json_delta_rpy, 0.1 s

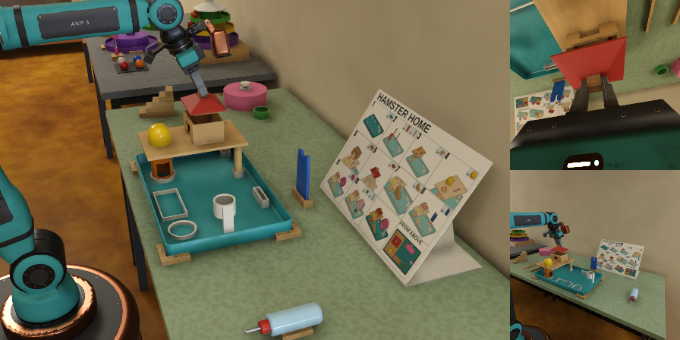R 519 -157 251, 35 -14 -93, 36 93 0, 23. Base. Camera -215 -1269 739, 56 68 -48, 77 -64 0

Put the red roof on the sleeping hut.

{"arm": {"position": {"x": 0.3, "y": 0.2, "z": -2.7}, "rotation": {"roll": 0.0, "pitch": -0.1, "yaw": 0.2}, "grip": 0.00}}
